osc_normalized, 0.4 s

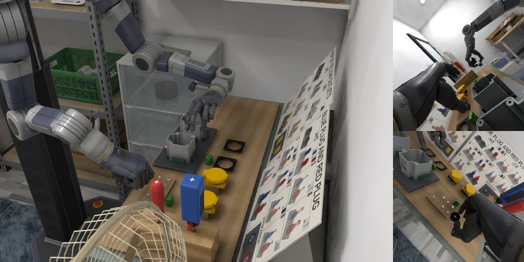R 412 -251 83, 1 8 -100, 95 31 3, 9, tips 17 28 106, 18 62 108, 6 43 72, -10 40 64, -22 39 58. L 506 -16 127, 3 -71 -70, 16 70 -70, 83, tips 15 2 124, 24 -95 126, 6 -96 126, -10 -40 66, -21 -39 60. Base. Camera 806 -897 743, -27 79 -55, 95 31 -1

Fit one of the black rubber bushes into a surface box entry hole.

[-0.039, 0.212, 0.026, -0.285, -0.215, 0.288, 0.83, 0.000, 0.000, 0.000, 0.000, 0.000, 0.000, 0.000, 0.000, 0.000, 0.000, 0.000, 0.000, 0.000, 0.000, 0.000, 0.000, 0.000, 0.000, 0.000, 0.000, 0.000, -0.72, 0.000, 0.000, 0.000, 0.000, 0.000, 0.000, 0.000, 0.000, 0.000, 0.000, 0.000, 0.000, 0.000, 0.000, 0.000, 0.000, 0.000, 0.000]
